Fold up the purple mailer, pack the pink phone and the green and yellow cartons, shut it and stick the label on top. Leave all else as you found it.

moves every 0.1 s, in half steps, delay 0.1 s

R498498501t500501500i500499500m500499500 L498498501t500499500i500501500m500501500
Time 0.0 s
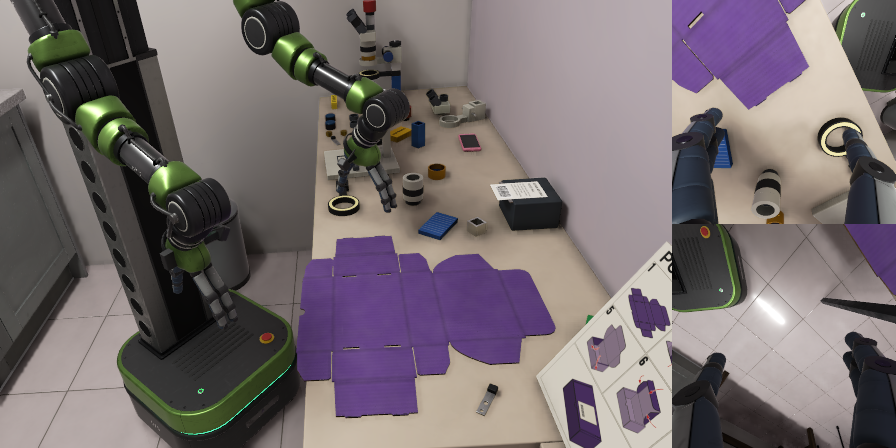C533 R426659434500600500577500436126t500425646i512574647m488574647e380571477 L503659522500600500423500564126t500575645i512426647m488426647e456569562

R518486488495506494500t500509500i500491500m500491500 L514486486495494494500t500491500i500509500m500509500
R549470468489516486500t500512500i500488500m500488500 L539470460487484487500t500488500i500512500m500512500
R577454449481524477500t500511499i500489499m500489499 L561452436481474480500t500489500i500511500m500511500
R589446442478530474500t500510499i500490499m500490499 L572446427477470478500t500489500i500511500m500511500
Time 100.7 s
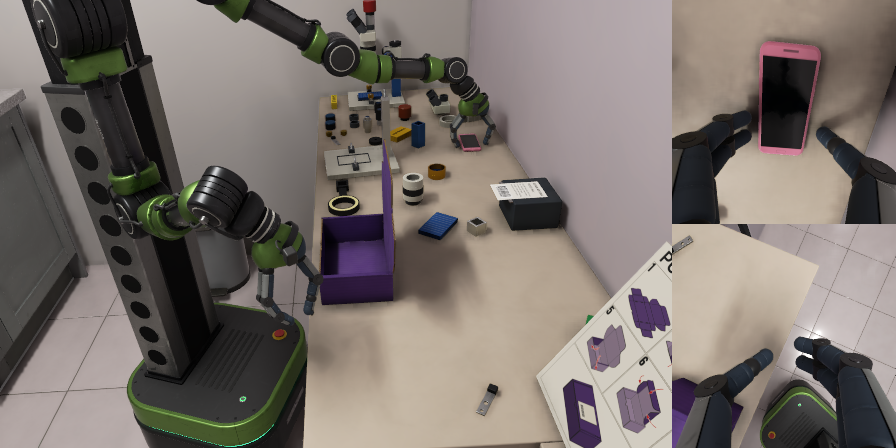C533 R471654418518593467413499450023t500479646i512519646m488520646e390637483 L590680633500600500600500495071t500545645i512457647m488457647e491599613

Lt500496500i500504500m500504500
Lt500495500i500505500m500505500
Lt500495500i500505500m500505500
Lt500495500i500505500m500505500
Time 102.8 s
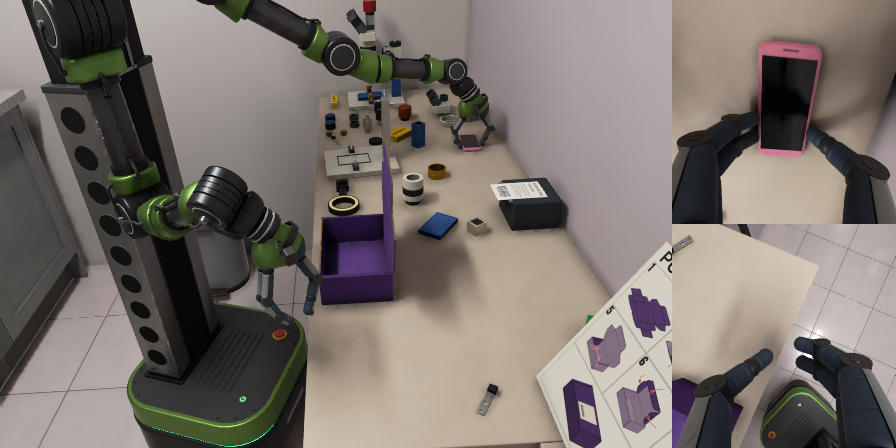C533 R471654418518593467413499450023t500479646i512519646m488520646e390637483 L590679633500600500600500495051t500533645i512465647m488465646e491599613

L485372489500504500500
L471394475500508500500
L457416460500514500500
L438444440498518501500
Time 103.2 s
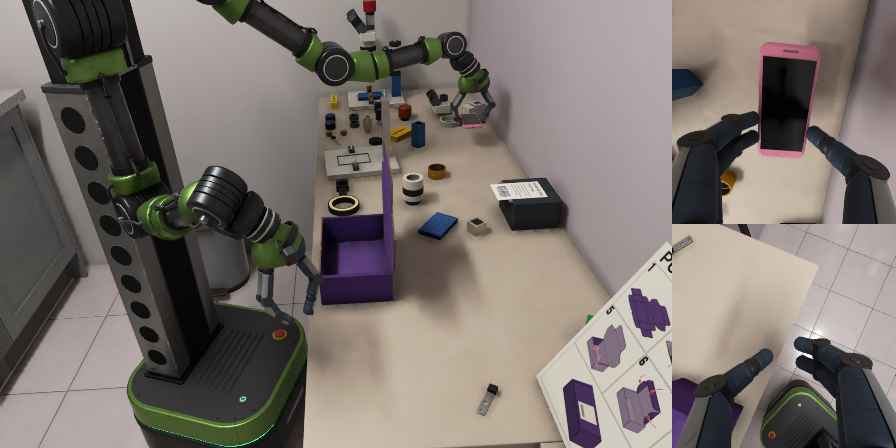C533 R471654418518593467413499450023t500479646i512519646m488520646e390637483 L588659631501600500600499493051t500533645i512465647m488465646e486606611

L420462426498524501500
L406480412500528503500
L400490404501532502500
L397496401501534502500
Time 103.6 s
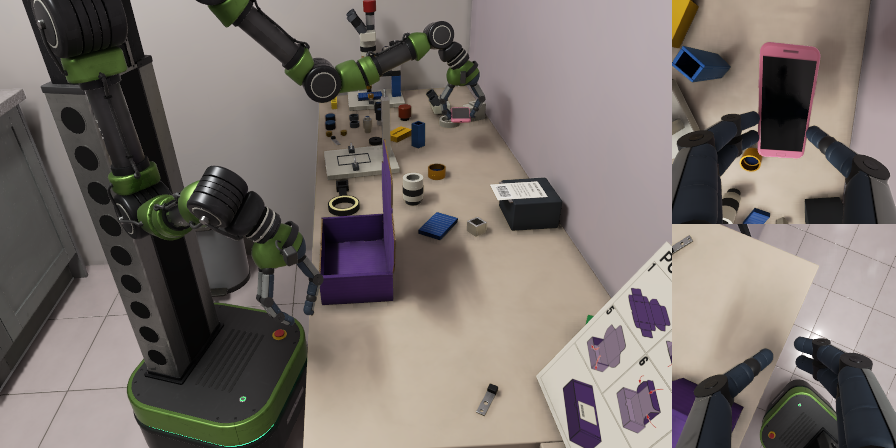C533 R471654418518593467413499450023t500479646i512519646m488520646e390637483 L577651620501600500598499481051t500533645i512465647m488465646e477616606

L396498399500534500500
L396498399498534501500
L396500399498534501500
L396500399498534501500
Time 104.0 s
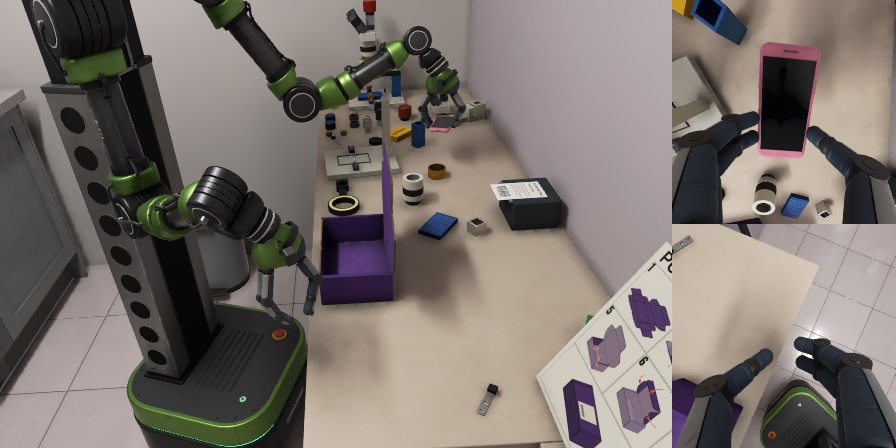C533 R471654418518593467413499450023t500479646i512519646m488520646e390637483 L559651603501600500593500462051t500533645i512465647m488465646e463626599

L396500399498534501500
L396500399498532501500
L396500399500532500500
L396500399500532500500
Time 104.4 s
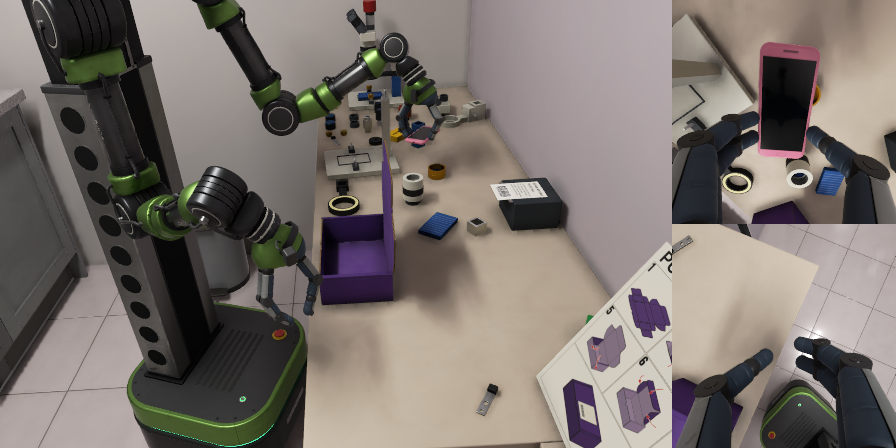C533 R471654418518593467413499450023t500479646i512519646m488520646e390637483 L542651586501600500584500445051t500533645i512465647m488465646e449632594

L396498399498534501500
L397498401498534501500
L397500401500534503500
L397500401500534500500
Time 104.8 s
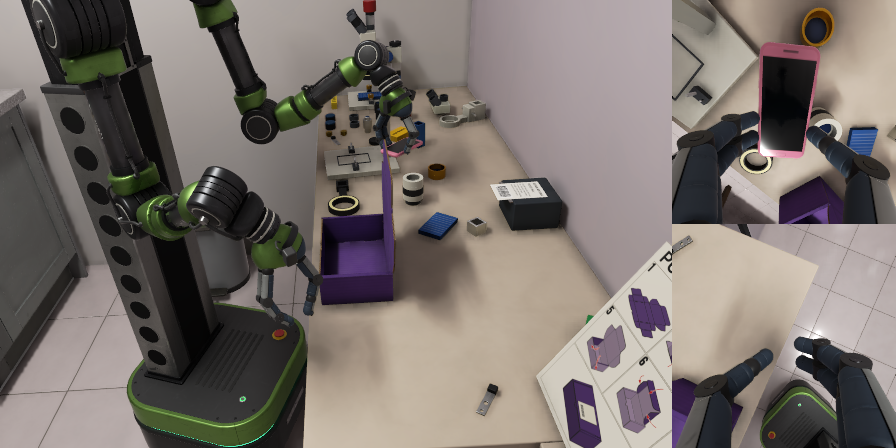C533 R471654417518593467413499450023t500479646i512519646m488520646e390637483 L525651569501600500572500430051t500533645i512465647m488465646e436635591

L397500401500532500500
L396498402498532501500
L399498402498532501500
L402500400498534501500
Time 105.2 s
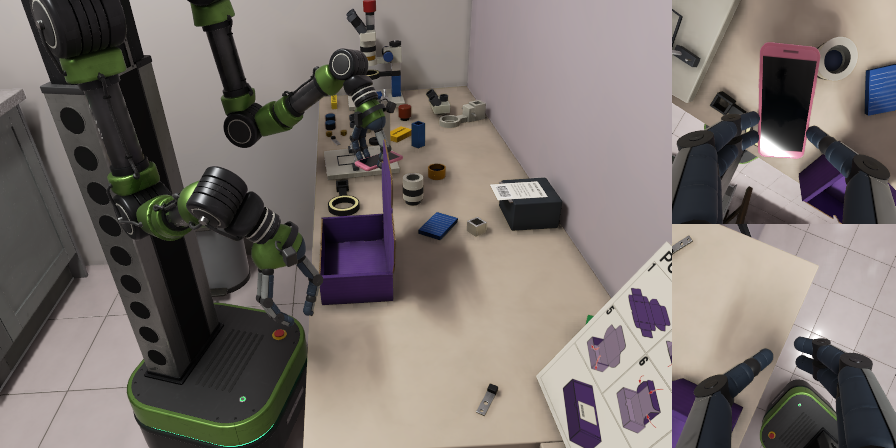C533 R471654417518593467413499450023t500479646i512519646m488520646e390637483 L508651552501600500557500418051t500533645i512465647m488465646e426637591

L411502395498534501500
L425504388498534501500
L440506381498534501500
L458510374498532501500
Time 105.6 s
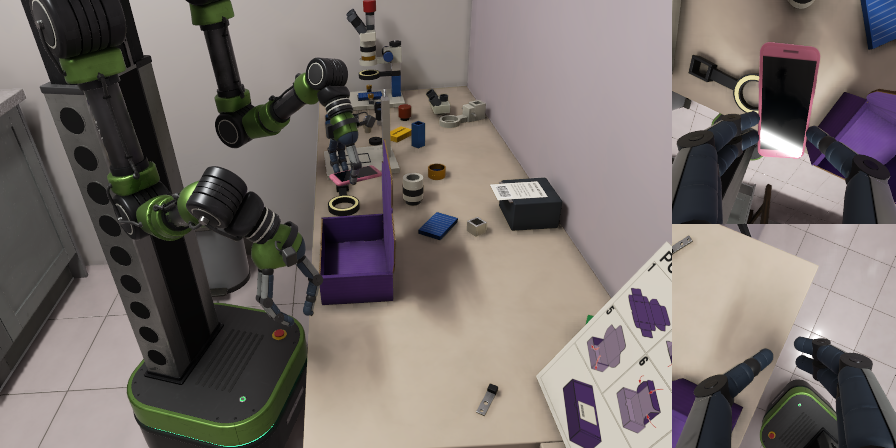C533 R471654417518593467413499450023t500479646i512519646m488520646e390637483 L493651535500600500540500408051t500533645i512465647m488465646e422637591

L476512367498532501500
L489516364498532501500
L499516361498534501500
L502516358497534500500
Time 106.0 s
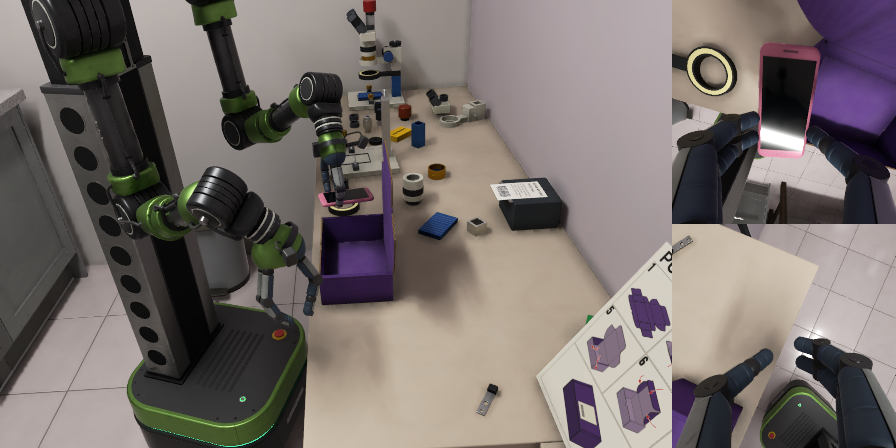C533 R471654417518593467413499450023t500479646i512519646m488520646e390637483 L487653513500600501521501402051t500533645i512465647m488465646e428636584

L503516365497530500500
L502510405497522500500
L502504449
hold
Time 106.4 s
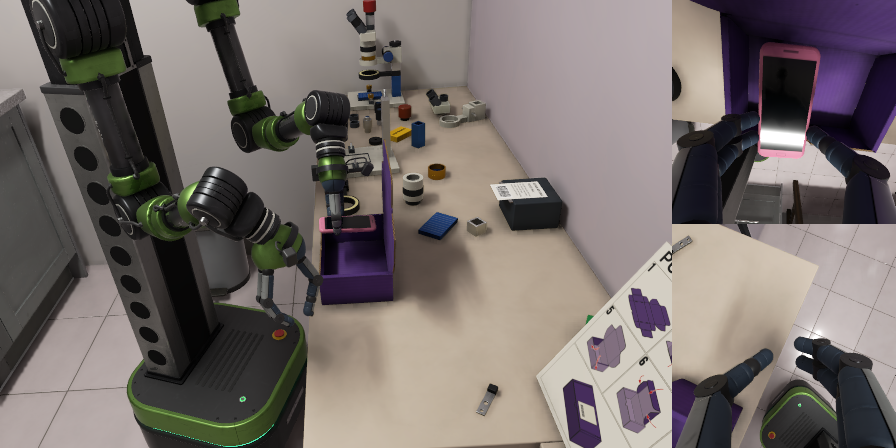C533 R471654417518593468413499450023t500479646i512519646m488520646e390637483 L487657491499600501504501400051t500533645i512465647m488465646e437632571

L500498500499500498500
hold
hold
hold
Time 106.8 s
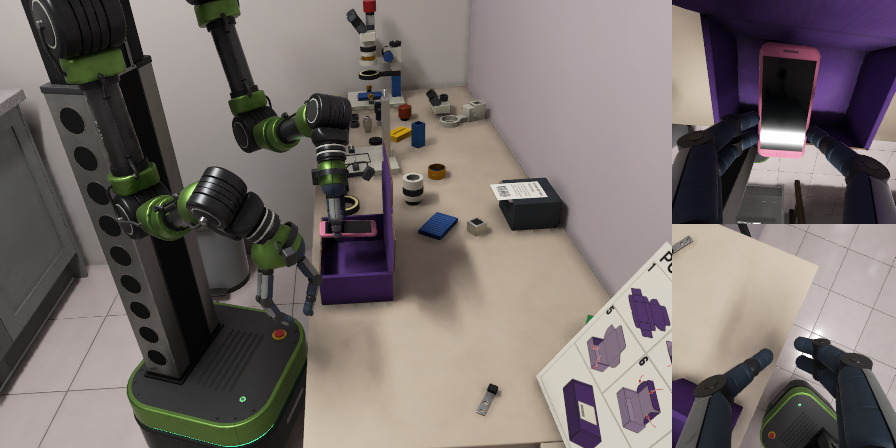C533 R471654417518593468413499450023t500479646i512519646m488520646e390637483 L488657489500600500502500400051t500533645i512465647m488465646e437632570

hold
hold
L501498504
hold
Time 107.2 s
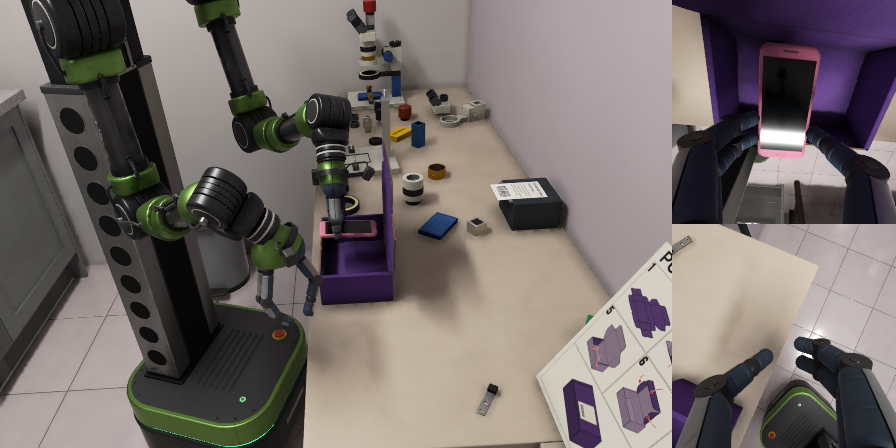C533 R471654417518593468413499450023t500479646i512519646m488520646e390637483 L488657489500600500502500400051t500533645i512465647m488465646e437632570

hold
hold
L510516502500502500500
L521538501500504500500
L523570502
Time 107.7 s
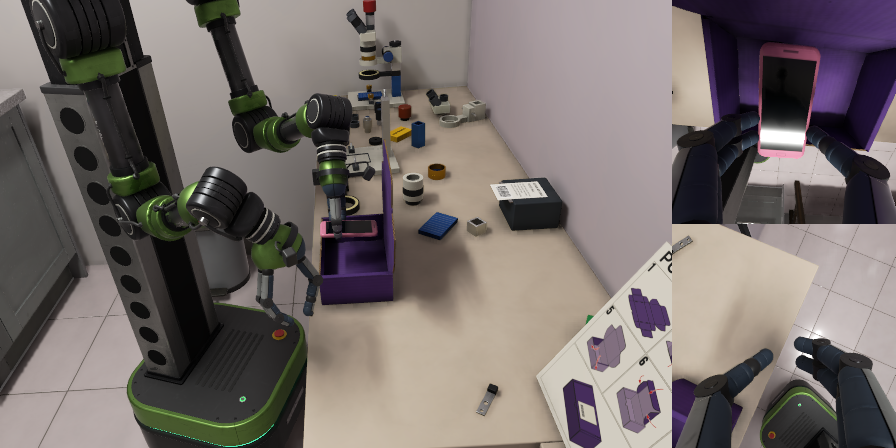C533 R471654417518593468413499450023t500479646i512519646m488520646e390637483 L488657489500600500502500400051t500533645i512465647m488465646e437632570

L514592501
L504598505499502498500
L498590504t500489498i500510498m500510498
L497558503t500496500i500503500m500503500
